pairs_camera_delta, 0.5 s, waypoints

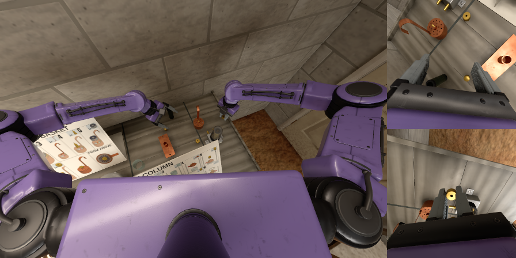R 174 -73 735, 1 42 91, 72 63 -30, 21. L -124 -53 687, 53 29 79, -51 86 2, 88. Base. Head -2 66. Camera 751, 0 -41 -91

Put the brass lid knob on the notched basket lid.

R: position x=-95 y=-4 z=+1 rotation rx=+0.0 ry=-22.8 rz=-49.8 grip=-21 | L: position x=+85 y=+6 z=+72 rotation rx=-26.3 ry=+11.8 rz=-39.5 | base forward=+0 left=+0 turn_left=+0.0
